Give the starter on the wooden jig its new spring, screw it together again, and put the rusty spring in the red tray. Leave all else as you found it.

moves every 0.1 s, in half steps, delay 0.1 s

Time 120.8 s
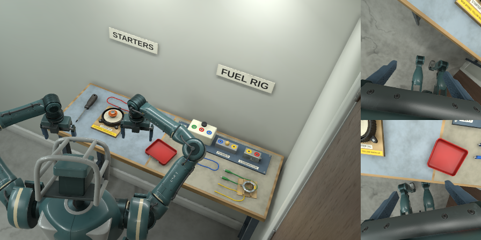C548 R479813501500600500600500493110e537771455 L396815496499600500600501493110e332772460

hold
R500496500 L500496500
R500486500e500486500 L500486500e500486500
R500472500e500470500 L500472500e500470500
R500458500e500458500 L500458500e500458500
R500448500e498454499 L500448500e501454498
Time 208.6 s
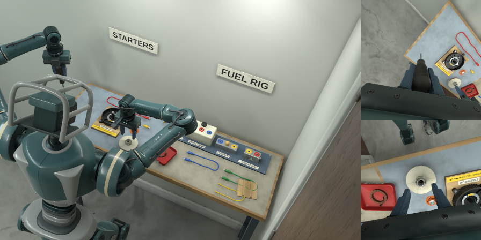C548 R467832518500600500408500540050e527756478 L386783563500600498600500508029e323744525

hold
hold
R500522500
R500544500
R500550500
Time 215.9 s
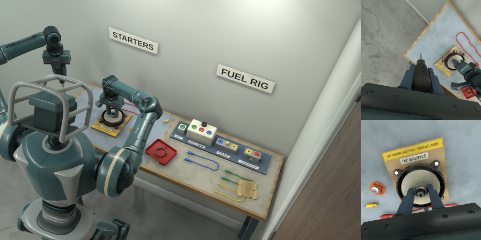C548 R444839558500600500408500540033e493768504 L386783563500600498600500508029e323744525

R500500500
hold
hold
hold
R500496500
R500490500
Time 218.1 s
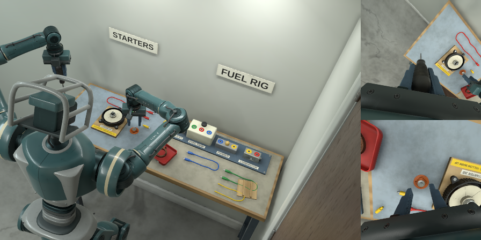C548 R472837542500600500400500495040e521765487 L386783563500600498600500508029e323744525

R497530501
R498544499
R500544500
R500534500
R500524500
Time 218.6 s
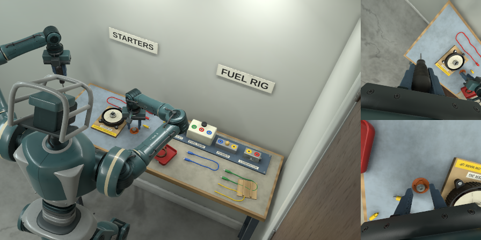C548 R472845542500600500400500495040e520770489 L386783563500600498600500508029e323744525

R500516500
R500506500
hold
R500498500500500500494
R500500500
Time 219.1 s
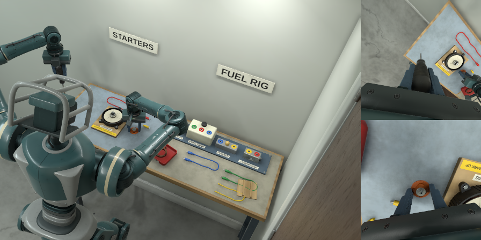C548 R472848542500600500400500495040e520771489 L386783563500600498600500508029e323744525

R500500500500500500494
R500500500500500500494
hold
hold
R500500500500500500494
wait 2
R501500503
R498498506
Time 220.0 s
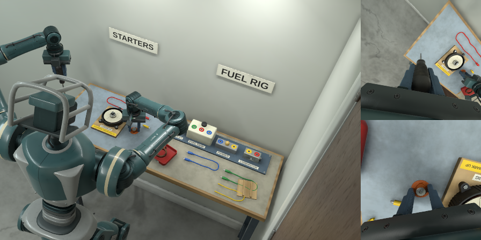C548 R472848542500600500400500495032e520771489 L386783563500600498600500508029e323744525

hold
R501496503
R502494501
R500488500e498486499
R500484500
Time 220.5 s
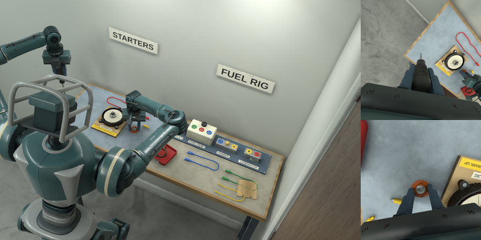C548 R472846543500600500400500495032e519770489 L386783563500600498600500508029e323744525

R499478502
R489458505
R475436512
R450428524
R426436535
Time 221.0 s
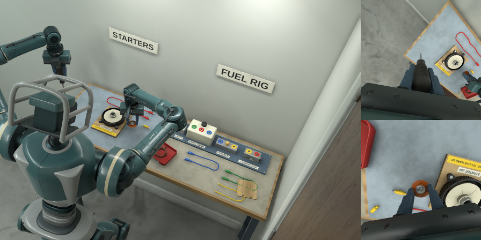C548 R468836545500600500400500495032e518766490 L387783563500600498600500508029e324744525

R411450544
R406468548
R417494541
R434512531
R462520518
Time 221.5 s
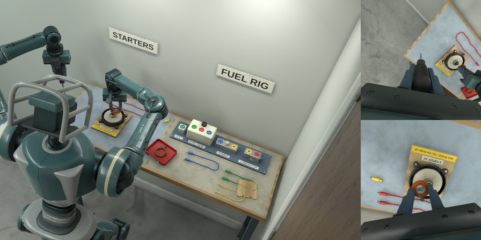C548 R447828556500600500400500495032e499763501 L386783563500600499600500508029e324744525

R487516506
R502508501
hold
hold
hold
R500502500
